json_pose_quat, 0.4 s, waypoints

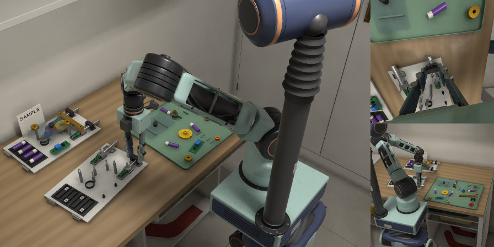R 460 110 53, -1 7 -100, -99 -12 0, 35. Base. Camera -357 794 1068, 50 -58 -64, -75 -66 0
{"arm": {"position": [0.460, 0.110, 0.053], "rotation": [0.023, -0.749, 0.661, 0.026], "gripper": 0.035}, "base": [0.000, 0.000, 0.000]}

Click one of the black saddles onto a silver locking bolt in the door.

{"arm": {"position": [0.460, 0.110, 0.043], "rotation": [0.021, -0.752, 0.658, 0.030], "gripper": 0.026}}
